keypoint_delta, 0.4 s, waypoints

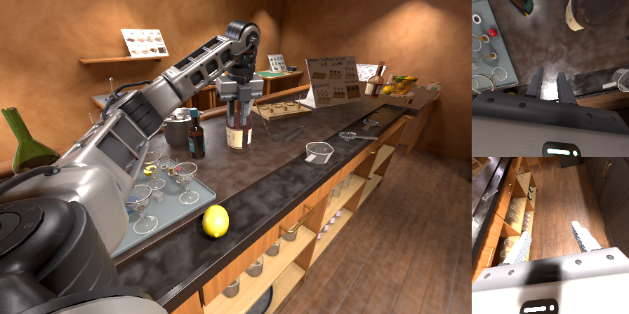R 519 131 65, 55 53 65, 76 0 -64, 76. L 3 207 563, -6 98 16, 95 0 32, 26. Base. Head 48 30. Camera 378, 0 50 87, 100 0 0

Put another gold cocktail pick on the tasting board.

R500500500 L374505438492500508491500488 B500500500 E499500
